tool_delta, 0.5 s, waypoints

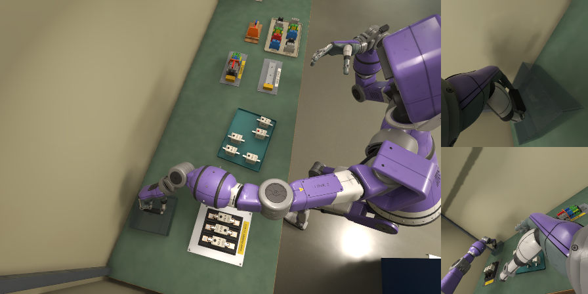R 424 619 634, -47 21 -86, -88 1 48, 96, tips 15 -12 123, 21 106 124, 4 106 125, -13 107 122. L -223 858 155, -12 81 -57, 98 0 -21, 35, tips 14 -12 124, 13 -80 125, 6 -44 72, -10 -40 64. Base. Camera 941, 3 90 43, 100 -3 0

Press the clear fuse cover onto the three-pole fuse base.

R500500500 L474510464506500509479t507443476i512559468m500500495r500500496
